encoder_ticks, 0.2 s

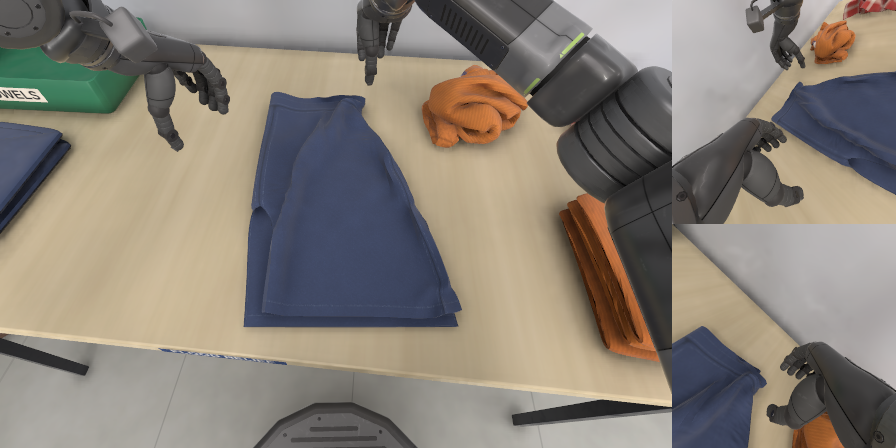R joints 98 13 -70 61 53 -78 43, 712 -66 117, 1 0 -100, 100 3 1, 54, tips 15 12 124, 21 82 125, 4 82 125, -13 82 121, -28 85 109. L joints 117 55 -92 110 85 -65 30, 527 177 146, 0 0 -100, -88 48 0, 70, tips 15 -5 125, 21 -89 125, 4 -89 125, -13 -90 122, -28 -91 109. Torso joints 172. Base. Head -1 46. Camera 163 0 439, 56 -1 -83, -2 -100 0
3162,2200,1250,2742,2647,1164,2535,54,15,12,124,21,82,125,4,82,125,-13,82,121,-28,85,109,3378,2670,1002,3303,3018,1311,2394,70,15,-5,125,21,-89,125,4,-89,125,-13,-90,122,-28,-91,109,172,0,0,2048,2036,2568

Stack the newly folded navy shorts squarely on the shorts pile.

3160,2285,1252,2884,2679,1123,2560,59,15,10,124,21,84,125,4,83,125,-13,84,121,-28,86,109,3376,2654,994,3314,2983,1307,2457,70,15,-5,124,21,-89,125,4,-89,125,-13,-89,122,-28,-91,108,172,0,0,2048,2035,2568
